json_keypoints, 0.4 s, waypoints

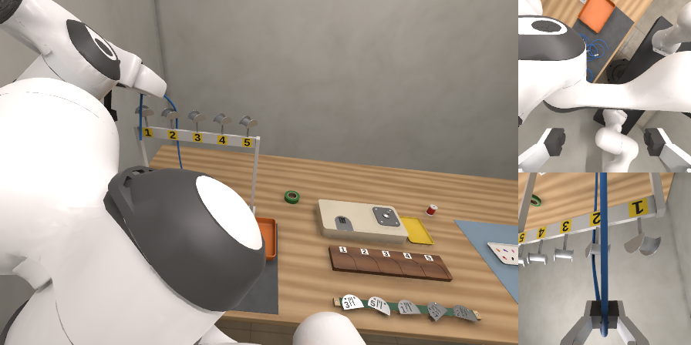R 633 61 458, 69 -32 -65, 42 91 0, 5. L 330 95 656, 8 -22 -97, -85 -53 5, 80. Camera -3 -203 695, 80 -6 -59, -1 -100 9
{"right": {"points": [550.6, 98.6, 536.2, 627.7, 49.1, 457.6, 638.3, 72.1, 457.6]}, "left": {"points": [320.2, 121.4, 772.8, 287.4, 68.6, 658.6, 372.2, 121.3, 653.6]}}

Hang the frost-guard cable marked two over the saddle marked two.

{"right": {"points": [538.5, 102.6, 386.6, 633.2, 56.9, 327.9, 640.2, 76.0, 327.9]}, "left": {"points": [320.4, 121.3, 772.7, 287.6, 68.6, 658.5, 372.4, 121.3, 653.6]}}
